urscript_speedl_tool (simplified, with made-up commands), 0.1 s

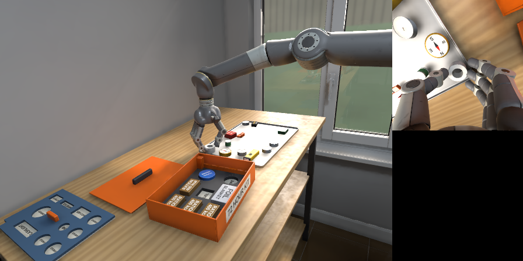R 18 445 1003, 0 100 0, -96 0 -29, 40, tips 0 -33 175, 30 31 177, 0 31 178, -30 31 177. Base. Camera 484, -3 35 94, 100 9 0

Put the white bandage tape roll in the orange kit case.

speedl(in_tool([0.008, -0.002, -0.065, 0.00, 0.00, 0.00]), a=5)
rq_move(213)
set_thumb([0.000, 0.034, -0.001])
set_index([0.000, -0.021, 0.003])
set_middle([0.000, -0.028, 0.003])
set_ring([0.000, -0.021, 0.003])
set_base([0.000, 0.000, 0.00])
